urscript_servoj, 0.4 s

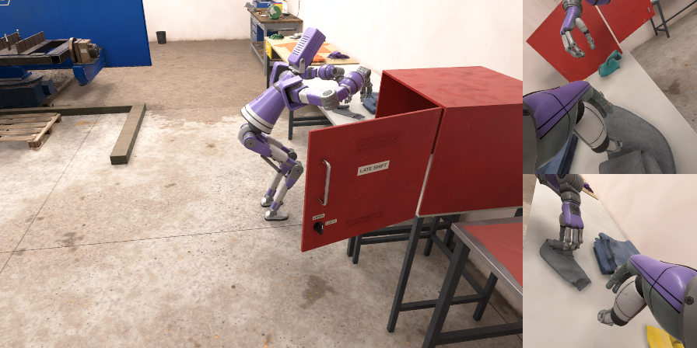R joints 146 73 -86 106 113 -69 -14, 510 -245 993, 6 7 -100, 64 76 9, 42, tips 15 18 125, 21 75 125, 4 75 126, -12 76 122. L joints 114 46 -69 112 101 -57 -20, 487 19 885, 4 -20 -98, -17 96 -21, 48, tips 15 -16 124, 21 -78 126, 4 -78 125, -13 -79 121. Torso joints 262. Base. Camera -467 -2408 1742, 13 86 -50, 99 -15 0
servoj([2.5465, 1.2673, -1.4975, 1.8460, 1.9662, -1.2035, -0.2470]) # right
rq_move(144) # right
set_thumb([0.015, 0.018, 0.125]) # right
set_index([0.021, 0.075, 0.125]) # right
set_middle([0.004, 0.075, 0.126]) # right
set_ring([-0.012, 0.076, 0.122]) # right
servoj([1.9829, 0.8115, -1.2093, 1.9571, 1.7567, -0.9916, -0.3404]) # left
rq_move(128) # left
set_thumb([0.015, -0.016, 0.124]) # left
set_index([0.021, -0.078, 0.126]) # left
set_middle([0.004, -0.078, 0.125]) # left
set_ring([-0.013, -0.079, 0.121]) # left
set_torso([0.262])
set_base([0.000, 0.000, 0.0000])

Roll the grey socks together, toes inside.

servoj([2.5472, 1.2668, -1.4973, 1.8465, 1.9653, -1.2041, -0.2457]) # right
set_ring([-0.012, 0.075, 0.122]) # right
servoj([1.9607, 0.8579, -1.1750, 1.9733, 1.8026, -0.9800, -0.3820]) # left
rq_move(121) # left
set_thumb([0.015, -0.014, 0.124]) # left
set_index([0.021, -0.080, 0.126]) # left
set_middle([0.004, -0.080, 0.125]) # left
set_ring([-0.013, -0.080, 0.121]) # left
